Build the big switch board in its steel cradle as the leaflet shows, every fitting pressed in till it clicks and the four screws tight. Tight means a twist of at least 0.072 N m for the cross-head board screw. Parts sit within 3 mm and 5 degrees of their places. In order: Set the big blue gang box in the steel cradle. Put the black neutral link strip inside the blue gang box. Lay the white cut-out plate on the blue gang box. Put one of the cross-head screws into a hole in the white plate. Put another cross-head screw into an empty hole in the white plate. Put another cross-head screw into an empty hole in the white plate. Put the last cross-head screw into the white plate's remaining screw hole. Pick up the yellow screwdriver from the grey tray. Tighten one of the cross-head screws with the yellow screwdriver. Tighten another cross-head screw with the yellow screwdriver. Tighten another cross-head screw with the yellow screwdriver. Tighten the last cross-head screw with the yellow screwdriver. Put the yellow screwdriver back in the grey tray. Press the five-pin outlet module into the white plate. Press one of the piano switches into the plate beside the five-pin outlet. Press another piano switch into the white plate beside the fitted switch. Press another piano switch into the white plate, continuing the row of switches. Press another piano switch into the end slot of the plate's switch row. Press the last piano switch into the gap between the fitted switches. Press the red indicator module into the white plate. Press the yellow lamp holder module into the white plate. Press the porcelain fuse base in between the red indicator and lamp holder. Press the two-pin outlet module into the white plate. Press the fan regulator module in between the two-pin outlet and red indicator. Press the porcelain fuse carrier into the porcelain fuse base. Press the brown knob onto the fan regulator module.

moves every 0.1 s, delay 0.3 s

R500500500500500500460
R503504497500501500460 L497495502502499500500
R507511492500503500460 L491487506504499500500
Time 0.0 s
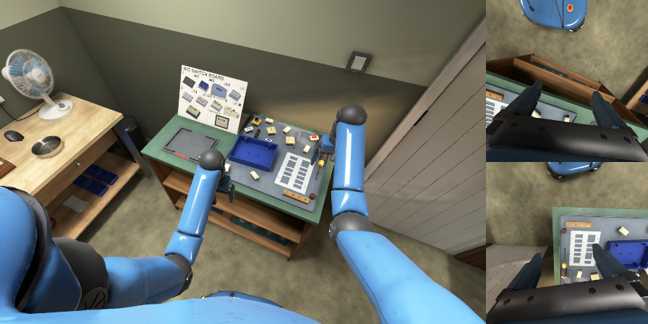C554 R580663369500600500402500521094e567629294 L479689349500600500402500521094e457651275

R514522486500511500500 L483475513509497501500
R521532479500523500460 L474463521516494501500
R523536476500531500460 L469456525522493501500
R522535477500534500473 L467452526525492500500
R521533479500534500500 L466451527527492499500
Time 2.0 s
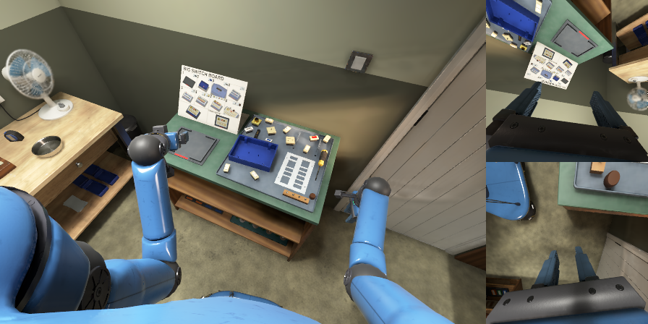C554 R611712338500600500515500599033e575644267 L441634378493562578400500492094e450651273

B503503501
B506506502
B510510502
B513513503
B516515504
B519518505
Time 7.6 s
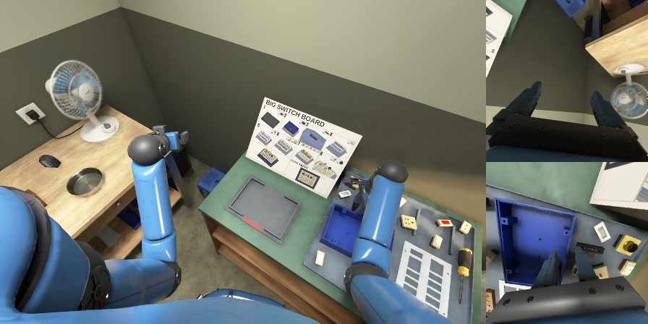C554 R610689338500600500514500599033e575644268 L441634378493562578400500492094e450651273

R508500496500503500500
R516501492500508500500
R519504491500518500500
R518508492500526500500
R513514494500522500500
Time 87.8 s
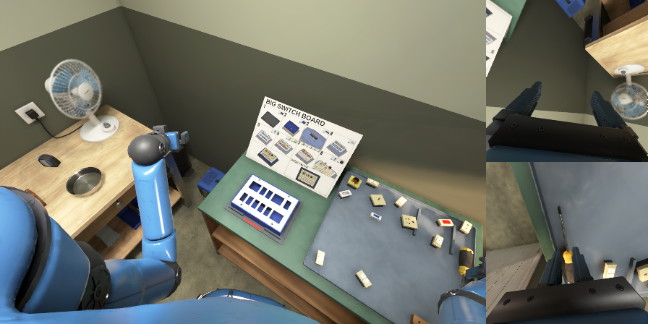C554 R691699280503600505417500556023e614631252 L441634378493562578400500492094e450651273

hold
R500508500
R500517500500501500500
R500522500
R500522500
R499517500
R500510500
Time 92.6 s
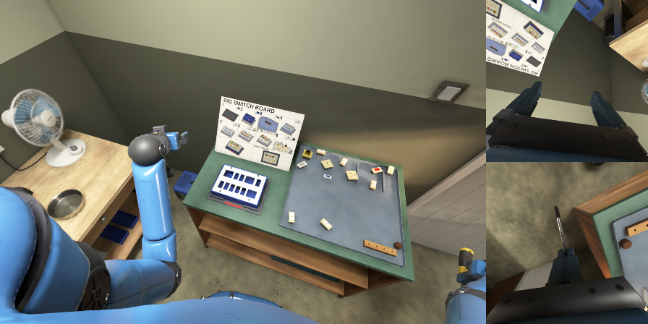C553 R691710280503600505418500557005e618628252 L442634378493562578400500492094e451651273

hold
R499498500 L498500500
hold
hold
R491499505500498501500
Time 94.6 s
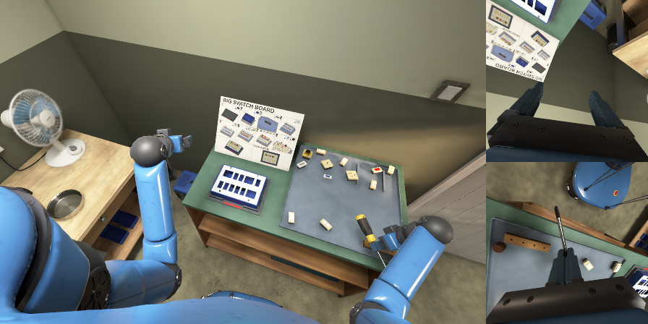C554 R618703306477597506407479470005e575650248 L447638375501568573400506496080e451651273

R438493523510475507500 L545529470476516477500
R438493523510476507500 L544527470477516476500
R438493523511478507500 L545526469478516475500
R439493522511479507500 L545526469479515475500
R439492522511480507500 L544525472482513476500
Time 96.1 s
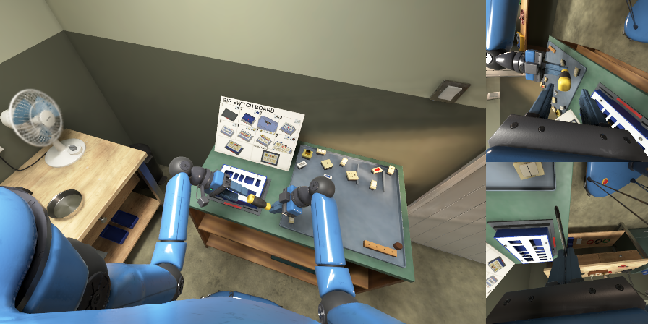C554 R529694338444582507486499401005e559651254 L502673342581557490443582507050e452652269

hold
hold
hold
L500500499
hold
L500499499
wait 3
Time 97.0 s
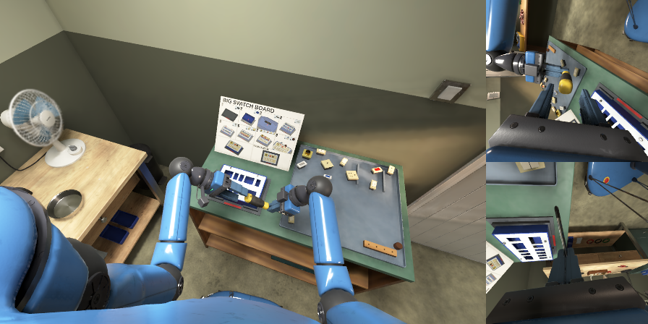C554 R528693339444582508487500401005e558650254 L502673342581557490443582507050e452652269

L507504499
L515509499500501500500
L521514498
L525516497500500499500
L524516496
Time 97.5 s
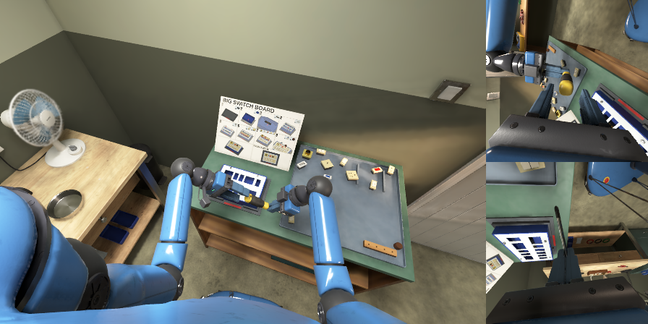C554 R528693339444582508487500401005e558650254 L504674342581557489443582507050e453652269

L519513497
R500500499 L513509498
L508505499
L503502499
R500499500
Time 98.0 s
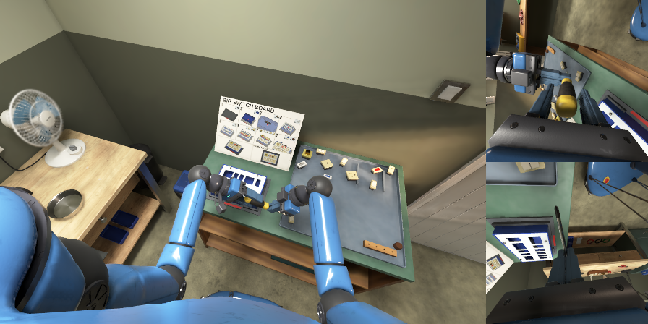C554 R528693339444582508487500401005e558650254 L516682340582557489444582508050e454652268

L500500500500500500460
L500500500500500500460
L500500500500500500460
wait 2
L500499500500500500464
hold
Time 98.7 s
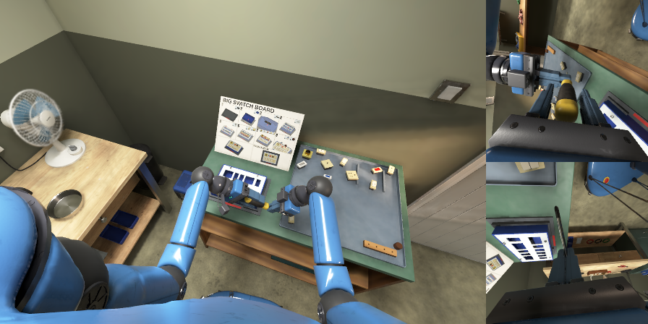C554 R528694338444582508487500401005e558650254 L517683340582557489444582508050e454652268

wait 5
R500500499500499500521
hold
hold
hold
R500500500500500500500
hold
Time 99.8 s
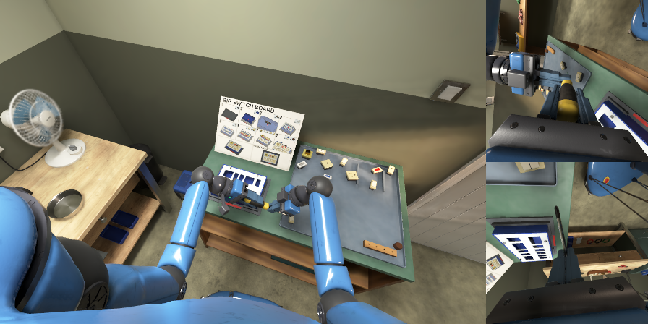C554 R528694339444582508487500401005e558650254 L517683340582557489444582507030e454652268

hold
R500499500
hold
hold
hold
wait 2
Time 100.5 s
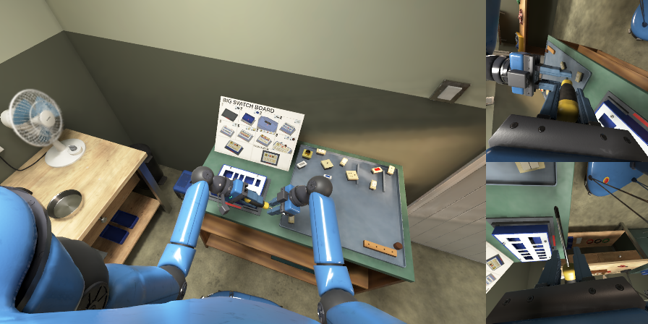C554 R528694339444582507487500401026e558650254 L517683340582557489444582508030e454652268

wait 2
R507490498
R516480497500502500500
R531471498498510496500
R545466499496519492500
R551466500496527490500
R553468501497533489500 L500498499
R551471501499536489500 L500489500
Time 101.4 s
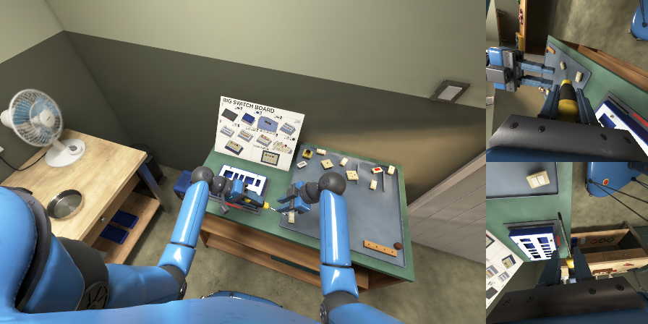C554 R538683338448585512476499403026e559651253 L517683340582557489444582508030e454652268

R549473502501537491500 L499480501498499501500
R547473502504537493500 L498478505490492509500
R546473502506537495500 L497480511482483517500
R546473502509536497500 L496487514478477521500
R547472502512536498500 L495494514477473522500
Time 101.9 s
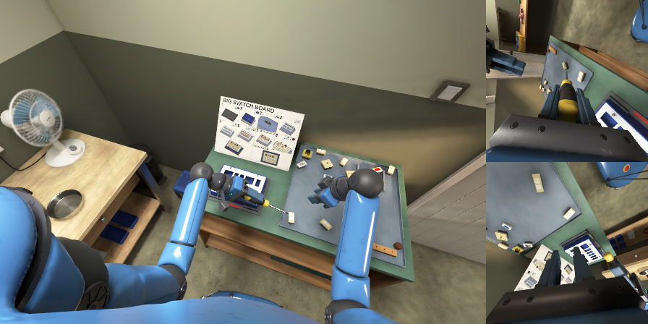C554 R566667339479592535423507437026e562651250 L517678341580559489441581503030e455652269

R548471502514535499500 L494498514478470522500
R548470501516533501500 L494500515481468522500
R549469501519531502500 L494501515484466522500
R549468500520529503500 L494501515487464522500
R544471500517522503500 L494501515491463521500
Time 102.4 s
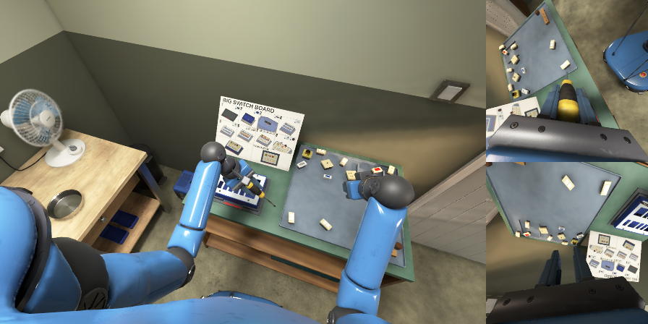C554 R592651339514582556401515502026e562652247 L514673348555583493429542443030e459650279

R537476500513516502500 L494501515494463519500
R525483500509510501500 L494502515496465517500
R514490500506506501500 L493503515497469516500
R506495500 L494503512499476512500
L497503508500484508500
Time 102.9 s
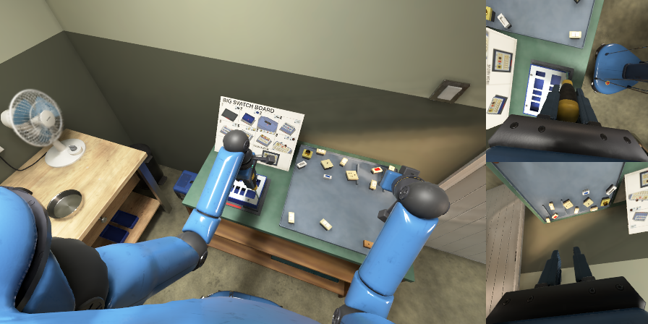C553 R616636339537564567411502546026e565652247 L511674357520598501477506403030e466646288

L498505504499492505500
L499505501497497503500
L499504499
L500502499
hold
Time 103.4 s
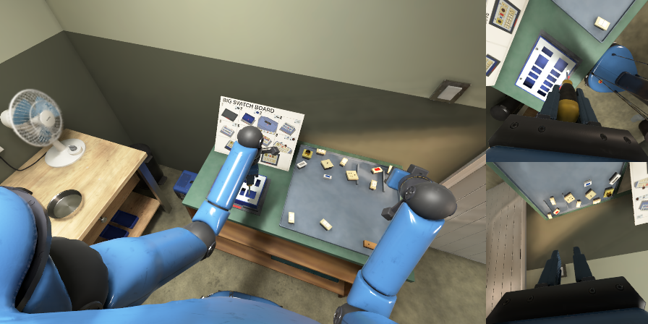C554 R618634339538562568413500549026e566651248 L509677362501600502509502400030e472642293

hold
hold
hold
L500500500
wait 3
L500502500499502500500
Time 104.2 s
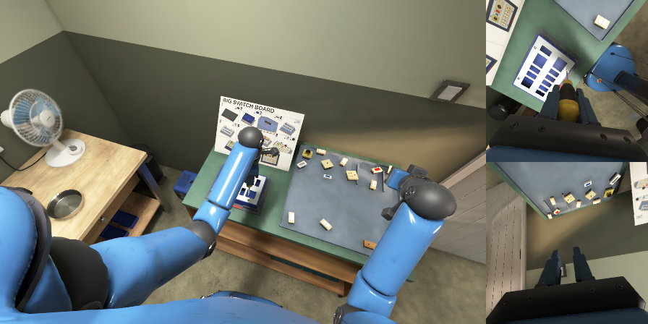C554 R618634339538562568413500549026e566651248 L509678362501600501509501400030e472642294

L500505500499503500500
L499507500500503500500
L499509499500503500500
L499509499500503500500
L500507500501503500500
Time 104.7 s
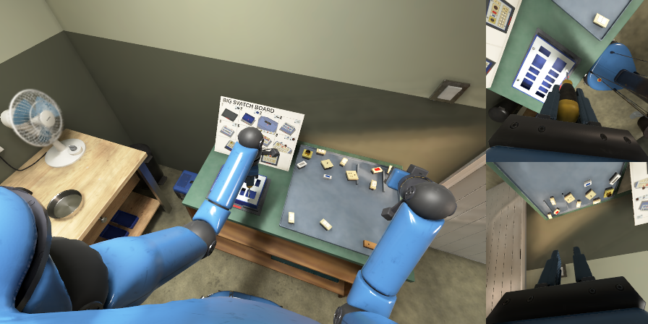C554 R618634339538562568413500549026e566651248 L509680362501600500506500400030e472642294

L500506500
L500505499500501500500
L500505499
L500504500500504500500
L500502500500523500500
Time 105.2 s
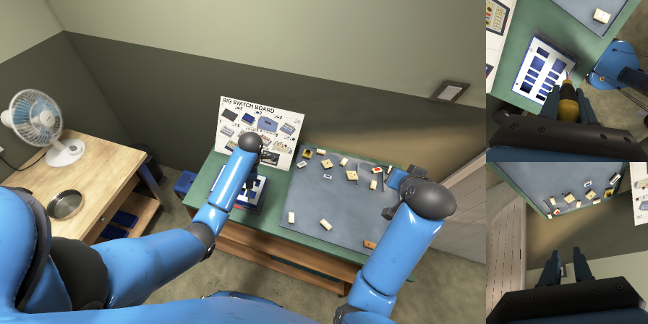C554 R618634339538562568413500549026e566651248 L508684362500600500502500400030e472643293

L499502501500543500500
L500502501500552500500
L500502501500554500500
L500502501500554500500
L500502501500554500500
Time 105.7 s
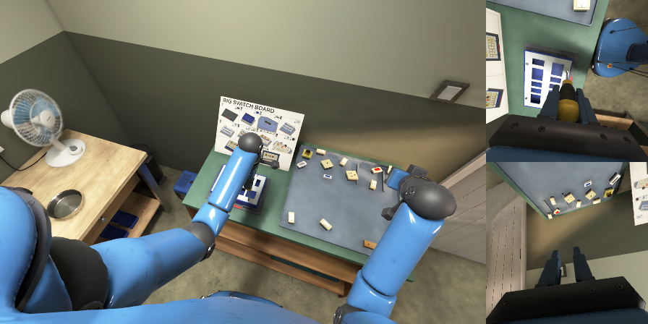C553 R618634340538562568413500549026e566651248 L508685362500600500459500409030e472643293

L500502500501555500500
L500502500501555500500
L501502501500554500500
L501502501500554500500
L501502500500554500500
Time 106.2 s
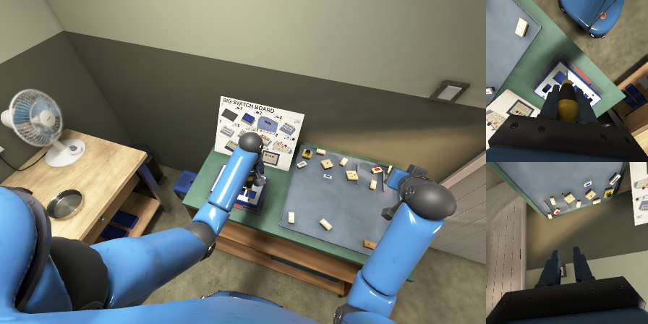C553 R618634340538562568413500549026e566651248 L508685362500600500401500489030e472643293

L501502500500554499500
L501502500500555499500
L501502500500555499500
L501502499500554499500
L501502499500554499500
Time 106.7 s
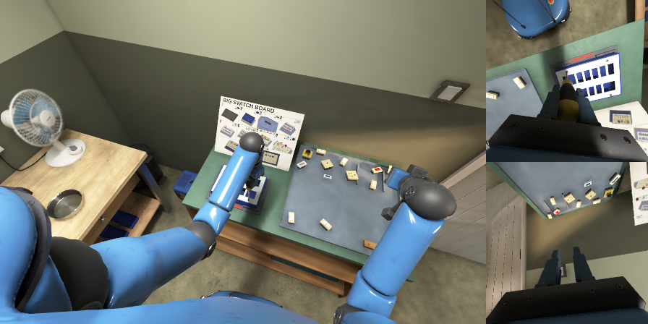C553 R618634340538562568413500549026e566651248 L509685362499600499439500580030e472642294

L501502499500554499500
L500502499500554499500
L500502499500555499500
L500502499500555499500
L500502499500554499500
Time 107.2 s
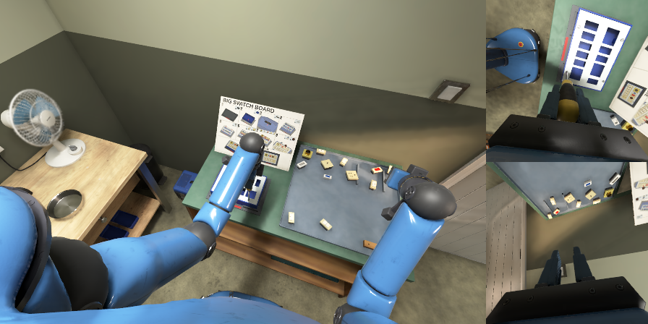C553 R618634340538562568413500549026e566651248 L509685362499600500537500593030e472642293

L500502499500554500500
L500502499500555500500
L500502500499551500500
L499502500499531499500
L499502500500511499500
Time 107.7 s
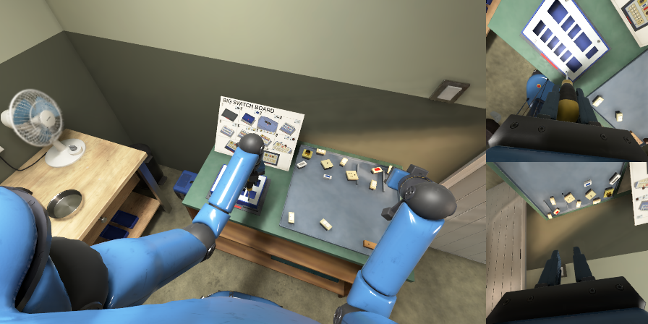C553 R618634340538562568413500549026e566651248 L509685362499600501599500515030e472643292

L500502499
L500502499500500500500
hold
L500498500499496500500
L500494500499488500500
